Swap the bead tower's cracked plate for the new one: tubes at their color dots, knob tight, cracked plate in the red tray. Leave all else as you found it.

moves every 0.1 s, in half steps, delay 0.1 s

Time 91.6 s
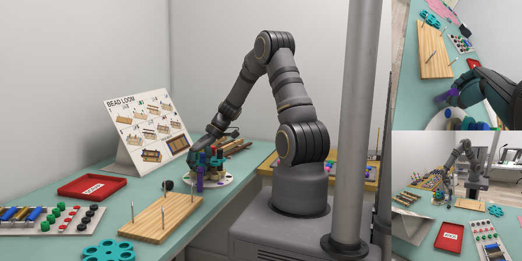C513 R504603549500600500404500472018t513523605i518553606m503554605e552506505

Rt501503500
Rt500501500i500499500m500499500
Rt500500499i499501500m500501500
Rt500499500i499502500m500502500
R500498500t500498500i500502500m500503500
R500476500t500497500i500503500m500503500
R498452503500502500500t500494500i500507500m500506500
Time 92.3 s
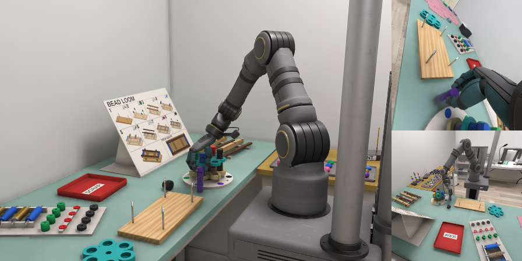C513 R504603549500600500404500472021t513521605i517555605m504556605e552506505

R501444519500516500500i500508500m500506500
R503450536500530500500m500505500
R506464551500540500500
R505474560500544500500
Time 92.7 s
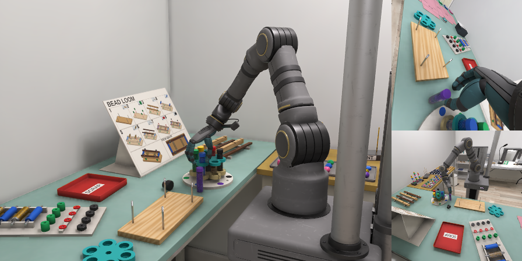C513 R504596552500600500402500479033t513516605i518562605m503562605e553503501

R504480562500546500500
R505484565500546500500
R505492560500546500500
R505502553500544500500
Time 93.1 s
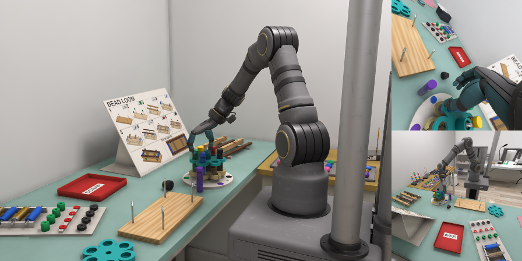C513 R505592562500600500400500505035t513515605i518563605m503563605e553503501

R503522536500532500500
R499534518
R499532506
hold
